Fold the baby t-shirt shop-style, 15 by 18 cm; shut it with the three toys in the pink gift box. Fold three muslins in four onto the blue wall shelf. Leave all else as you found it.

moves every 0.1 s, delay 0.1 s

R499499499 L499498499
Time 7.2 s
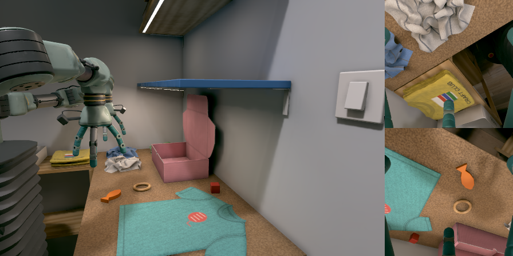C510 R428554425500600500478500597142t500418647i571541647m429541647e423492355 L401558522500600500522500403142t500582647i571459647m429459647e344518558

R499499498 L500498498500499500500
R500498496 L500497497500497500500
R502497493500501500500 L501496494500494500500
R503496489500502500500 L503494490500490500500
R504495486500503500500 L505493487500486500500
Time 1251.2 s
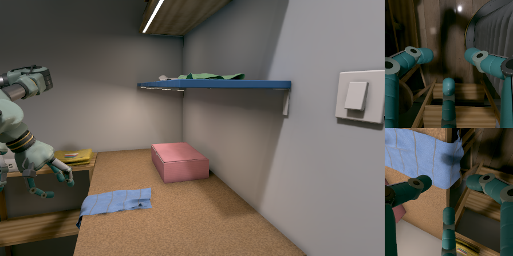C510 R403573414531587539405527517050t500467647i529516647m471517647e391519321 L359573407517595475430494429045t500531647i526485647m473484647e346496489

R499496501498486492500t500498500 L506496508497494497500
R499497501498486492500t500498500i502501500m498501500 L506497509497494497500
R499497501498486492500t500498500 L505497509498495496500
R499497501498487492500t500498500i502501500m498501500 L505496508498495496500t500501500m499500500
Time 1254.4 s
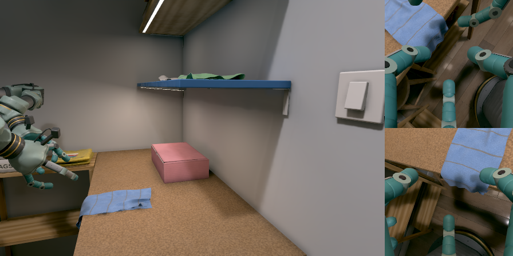C510 R404566418536566566516565426084t500450647i544525647m457525647e389505313 L380564433561571465475475406053t500534647i530483647m470483647e319514519

R499497500497490488500t500498500 L506497508495495497500
R499496501497489488500t500498500i502502500m498502500e500500497 L506496508495495497500
R499497500498490488500e499508497 L506497508495496497500
R500497500498490488500t500498500i502502500m498502500e499509494 L506496508495496497500
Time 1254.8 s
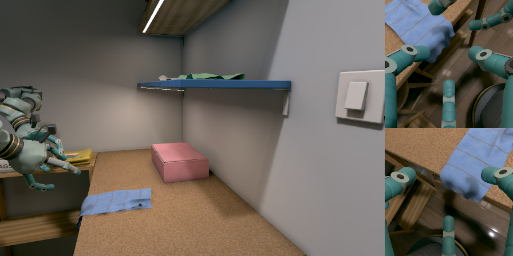C510 R404565418537563568535559427089t500447647i546526647m455526647e389504312 L383563437566566464480469407054t500535647i530483647m470483647e315517521

R499498500497490488500e499511495 L505497508495496497500
R499495501497490488500t500498500i502501500m498501500e499511495 L505495508495496497500
R499497501497491489500e500512496 L505497507495496497500
R499497500498493491500 L505497506496497498500
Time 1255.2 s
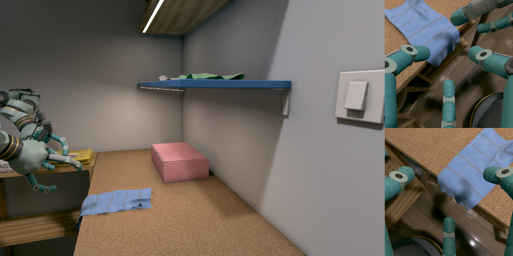C510 R404564419537559571555548432094t500445647i548528647m453528647e389509310 L386562440571560463484463409054t500535647i530483647m470483647e310521523

R500498500499495493500e499508497 L503498504497498499500
R499498500499497495500 L502498502498499499500
L500498500
R499498500500499499500e500503500
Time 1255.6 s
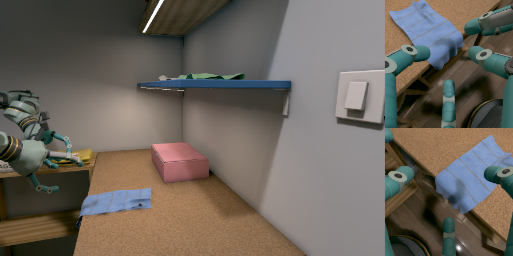C510 R404564419538558573563542434095t500445647i548528647m452528647e388511309 L388562442572558463486460410054t500535647i530483647m470483647e309522524

R499499499e499506499
R499499499e500503499
Le501499500
hold
